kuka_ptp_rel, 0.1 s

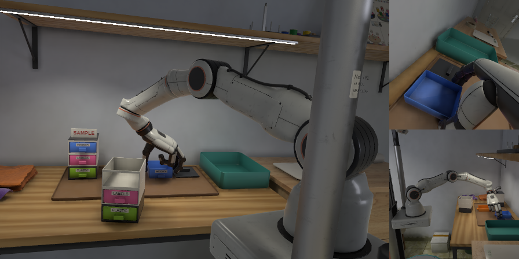R joints -18 66 48 -67 92 108, 817 87 43, 24 -4 -97, -15 -99 0, 106, tips 21 3 176, 34 130 178, 9 130 177, -14 57 94, -31 56 84. Torso joints 507. Base. Camera -335 474 421, 90 -41 -17, -40 -91 7

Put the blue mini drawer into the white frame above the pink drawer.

PTP_REL {A1 -0.03, A2 0.07, A3 -0.06, A4 0.00, A5 0.02, A6 0.02}
GRIP(106.5)
